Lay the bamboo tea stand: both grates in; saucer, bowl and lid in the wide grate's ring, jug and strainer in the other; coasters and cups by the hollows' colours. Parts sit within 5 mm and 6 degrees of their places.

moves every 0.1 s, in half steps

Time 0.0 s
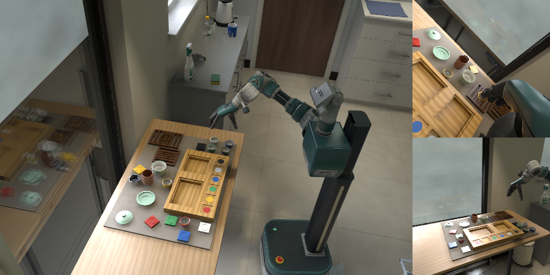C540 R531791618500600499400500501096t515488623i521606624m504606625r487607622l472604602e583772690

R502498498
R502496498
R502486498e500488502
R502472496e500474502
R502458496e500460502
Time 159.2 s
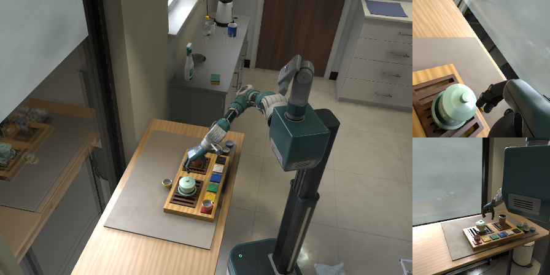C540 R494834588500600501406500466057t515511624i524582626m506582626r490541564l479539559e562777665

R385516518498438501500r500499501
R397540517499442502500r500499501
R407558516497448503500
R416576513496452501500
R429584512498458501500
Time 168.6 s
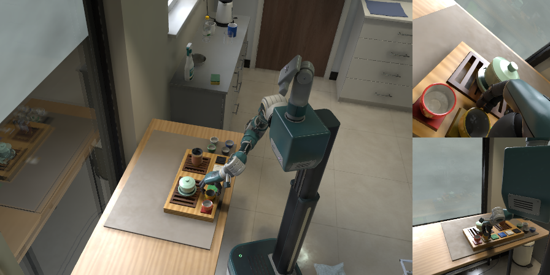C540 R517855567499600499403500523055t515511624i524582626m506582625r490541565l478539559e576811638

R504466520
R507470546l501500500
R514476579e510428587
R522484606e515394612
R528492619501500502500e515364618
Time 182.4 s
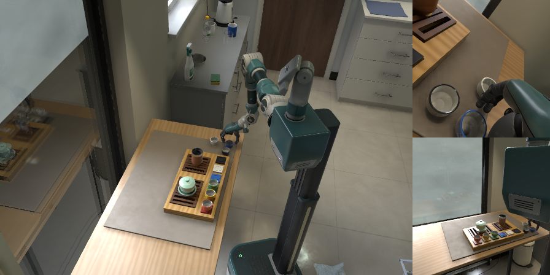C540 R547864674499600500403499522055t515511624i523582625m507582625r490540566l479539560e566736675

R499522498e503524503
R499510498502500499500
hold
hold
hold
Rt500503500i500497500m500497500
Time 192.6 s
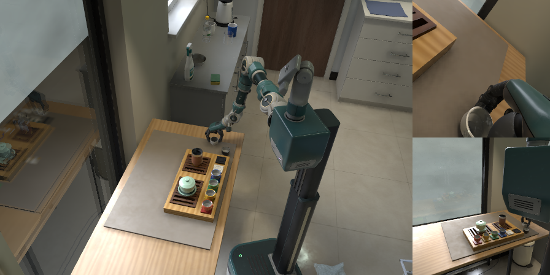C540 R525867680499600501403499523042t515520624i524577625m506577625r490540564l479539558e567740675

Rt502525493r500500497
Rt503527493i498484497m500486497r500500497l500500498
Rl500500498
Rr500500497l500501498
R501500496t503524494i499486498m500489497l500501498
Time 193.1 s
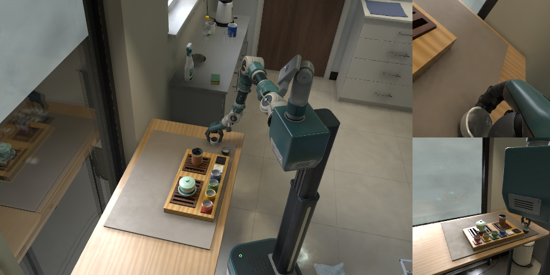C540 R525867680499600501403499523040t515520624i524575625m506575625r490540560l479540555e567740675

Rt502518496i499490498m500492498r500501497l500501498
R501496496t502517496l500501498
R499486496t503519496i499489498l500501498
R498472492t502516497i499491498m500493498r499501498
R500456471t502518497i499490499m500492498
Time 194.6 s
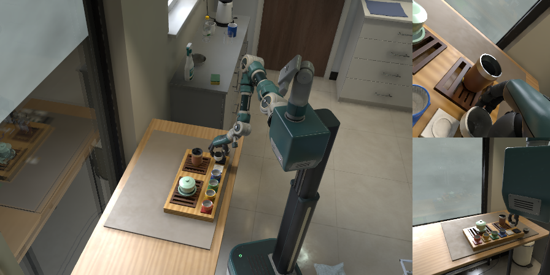C540 R528848627499600501403499523039t515520624i524575625m506575625r490543556l478542551e565741674

R504514449t503524494i498486497m500489497
R501512475i498487497
Rt502516496i499490498m500493498l500500499
Rt501515497
Ri499491499
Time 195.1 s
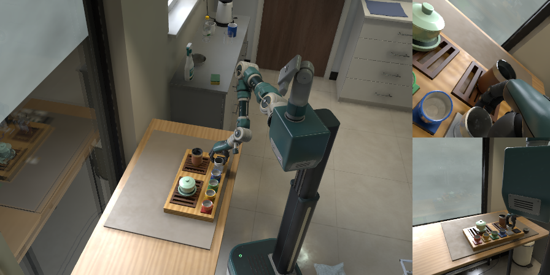C540 R529850618499600501403499522040t516519624i524575625m506574625r490543556l478542550e560747673

R502500499t501518496i498490498
Rt501520496
R502500501m500492498
R505504503t502523495i499488498m500491498
R505512503t503526493i499486497m500489497
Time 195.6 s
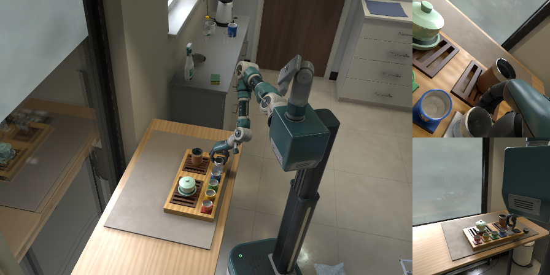C540 R529850619499600501403499522040t515520624i524575625m506575625r490543556l478542550e560747673

R504522501t503528492i498485497m500488496
R502528499t502520495i498489498m500491498
R501522498t502519496m500492498
R499514498
R501510498t502519496
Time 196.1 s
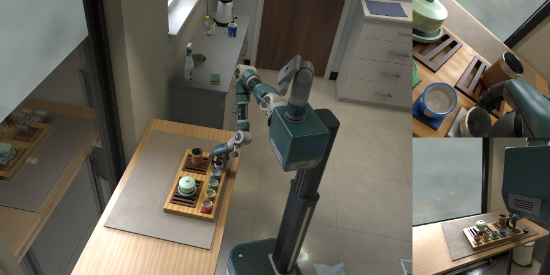C540 R529856619499600501403499522040t515520624i524575625m506575625r490543556l478542550e558751672

R502508499
hold
hold
Rt502515497i499492499m500494499
R501502498t500505500i500497500m500498500
Rt500499500i500501500m500501500
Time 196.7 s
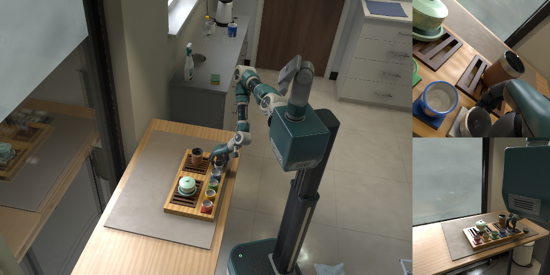C540 R529857619499600501403499522041t515519625i524576626m506575625r490543556l478542550e558752672

Rt500499500i500501500m500501500
Rt500499500i500502500m500502500
R501500498t500498500i500502500m500503500
Rt500494500i500505500m500506500r500499501l500499501
Rt500494500r500499502l500499503
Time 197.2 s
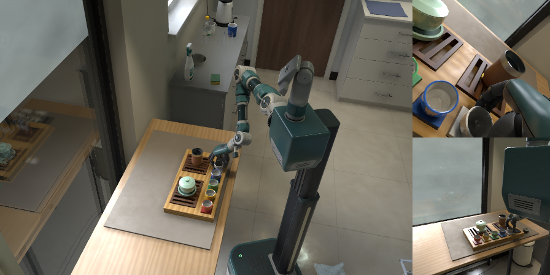C540 R529857619499600501403499522051t515514625i524580626m506580625r490543556l478541551e558752672

Rt500496500m500503500r500498506l501498506
Rr500499504l501500504
Rr500499507l501500502
Rr500499505l500500502
R501496498l500500503
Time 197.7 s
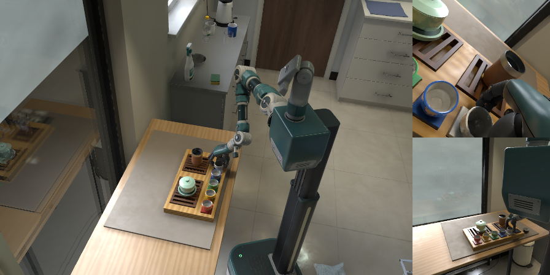C540 R529857619499600501403499522055t515512625i524582625m506582625r490540565l478540556e558752672

R501486498r500500502l500500502
R500472500r500500501l500500502
R503456510
R507450525
R516464556l501499501
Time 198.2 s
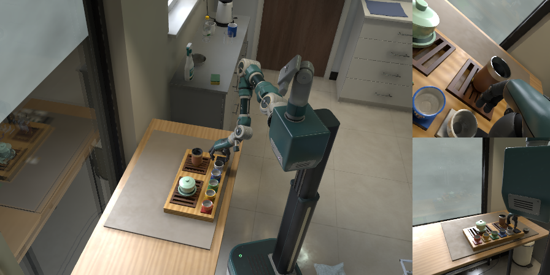C540 R530848623499600501403499522055t515512625i524582625m506582625r490540566l478540559e562744674

R525486587
R533508609e552428506
R538522618e544450502
R538528612
R534532596
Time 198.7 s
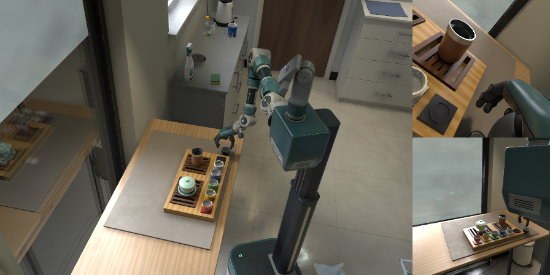C540 R538852651499600500403499522055t515512625i524582625m506582625r490540566l479539560e574729675

R525534566499498498500
R512532536
R503520512500500500500
hold
hold
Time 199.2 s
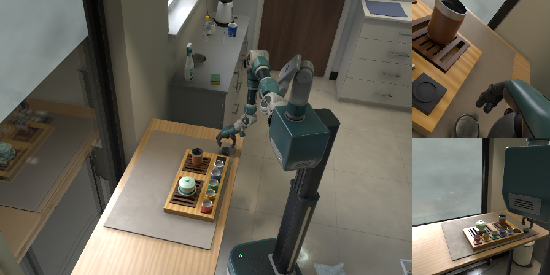C540 R541857658499600500402499522055t515512625i524582625m506582625r490540566l479539560e572731675

R501498498
R502502499
R502514499
R500528500
R500538500502502501500
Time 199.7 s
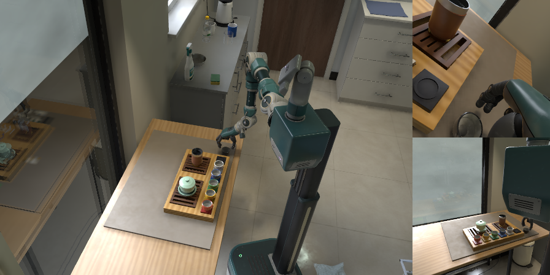C540 R541861659499600500402499522055t515512625i524582625m506582625r490540566l479539560e570734675

R502538499
R501530498
R501522498
R501512498
hold
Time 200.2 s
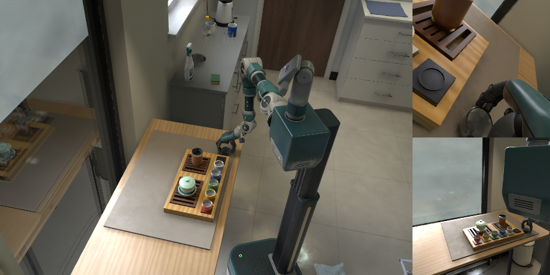C540 R541867659499600501403498523055t515512625i524582625m506582625r490540566l479539560e565742675

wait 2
Rt500506500i500494500m500495500
Rt500511500i500489500m500489500
Rt500507500i499497500m500497500
Rt501516497i499493499m500493498r500500497l500500498
Rt502526493i498489497m500490496
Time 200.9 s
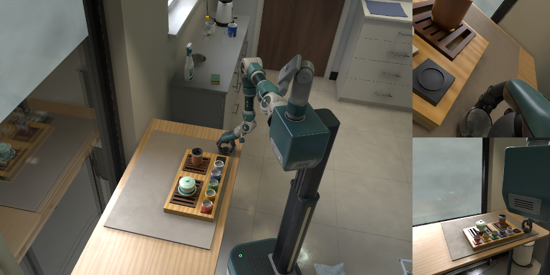C540 R541867659499600501403498523041t515520624i524576626m506576625r490540565l479539559e565742675

Rt502527493i499486497m499487496r500500497l501500497
Rt502527492i499483496m499485496r500500497l501501497
Rt502526493r500500497
Rr500500497l500500498
Rt503527492i498484497r500500497l500500498
Ri498485497m500488497l500500498
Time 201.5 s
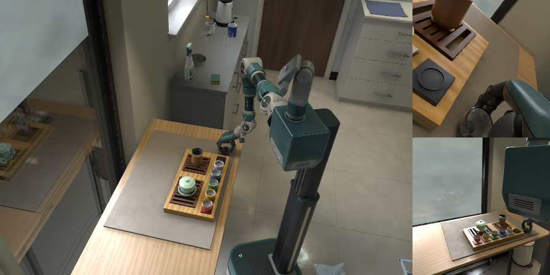C540 R541867659499600501403498523039t514520624i525575625m505574624r490540560l479540554e565742675

R499498496t503526493i498486497r500501497l500501498
R499492496
R499482498t503524494m500489497l500501498
R500466492t503523494i498487498r499501499
R496450478t503522494m501490497l500501499
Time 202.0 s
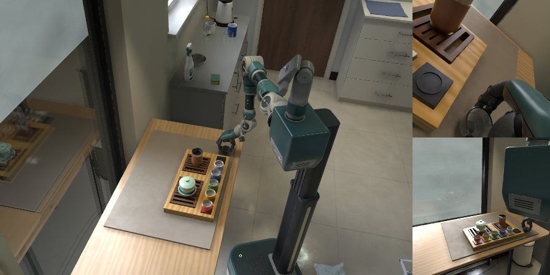C540 R541864658499600501403498523039t515520624i524575625m505574625r490541557l478541551e568738675

R488438458t502522495r499501499
R479436433r500502499
R472444416
R470458417t502522495
R475478434
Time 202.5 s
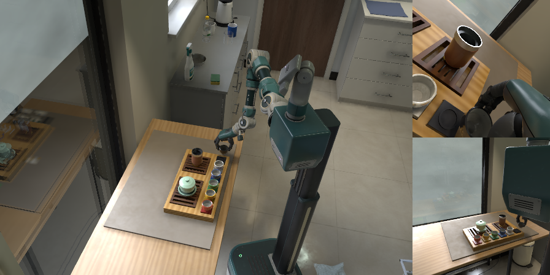C540 R535849642499600501403498523040t515520624i524575625m506574625r490543556l478542551e572731675

R483498455
R490508474
hold
hold
R501498498
hold
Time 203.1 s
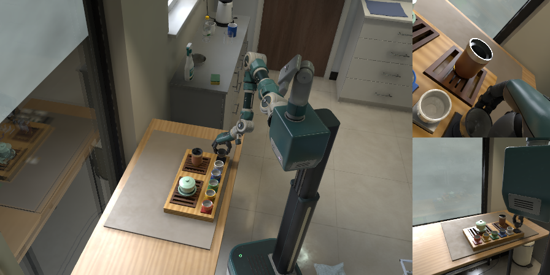C540 R533850635499600501403499523040t515520624i524575625m506574625r490543556l478542551e569735675

R499504498
R500514500
R502522501498500499500
R502526501
R501522498500500500500
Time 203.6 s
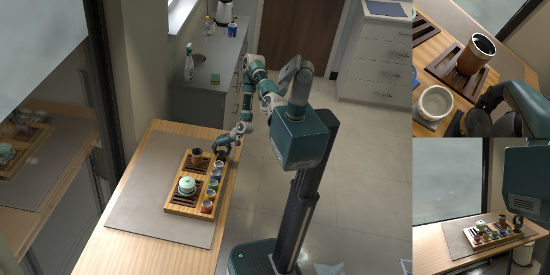C540 R533854636499600500403499523040t515520624i524575625m506574625r490543556l478542551e567738675

R501514498
R501508498
R502506499
R501504498
R499502498
